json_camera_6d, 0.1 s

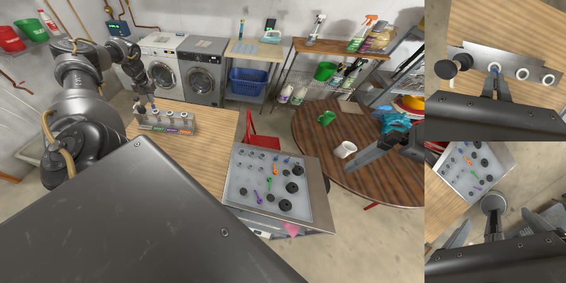R 303 76 235, 0 60 80, 75 53 -40, 110. L -363 -245 839, 2 49 87, 99 11 -9, 9. Base. Head 42 53. Camera 1592, 0 -60 -80
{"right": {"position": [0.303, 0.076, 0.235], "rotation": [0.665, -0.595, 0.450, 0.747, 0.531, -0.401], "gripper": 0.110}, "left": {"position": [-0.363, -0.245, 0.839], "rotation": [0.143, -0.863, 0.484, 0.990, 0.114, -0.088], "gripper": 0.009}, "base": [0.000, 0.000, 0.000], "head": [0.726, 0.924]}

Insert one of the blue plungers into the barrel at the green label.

{"right": {"position": [0.303, 0.076, 0.235], "rotation": [0.665, -0.596, 0.450, 0.747, 0.531, -0.401], "gripper": 0.110}, "left": {"position": [-0.363, -0.244, 0.840], "rotation": [0.142, -0.864, 0.482, 0.990, 0.115, -0.086], "gripper": 0.006}, "base": [0.000, 0.000, 0.000], "head": [0.726, 0.924]}
